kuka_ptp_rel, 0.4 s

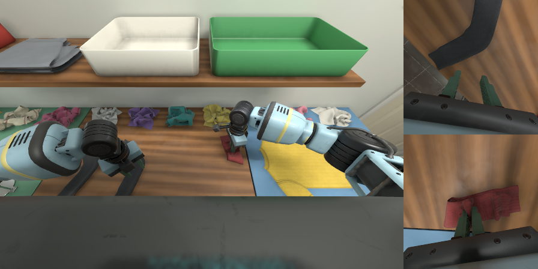R joints 83 30 -82 90 72 -89 -41, 469 -143 811, -13 -1 -99, 98 17 -13, 6. L joints 77 60 -75 133 69 -90 110, 340 248 881, 0 0 -100, 65 -76 0, 41. Torso joints 457. Base. Head 0 54. Camera 155 0 1363, 58 0 -81, 0 -100 0

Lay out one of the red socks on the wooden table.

R: PTP_REL {A1 -0.52, A2 0.64, A3 -0.10, A4 1.21, A5 -1.19, A6 1.16, A7 0.65}
R: GRIP(3.7)
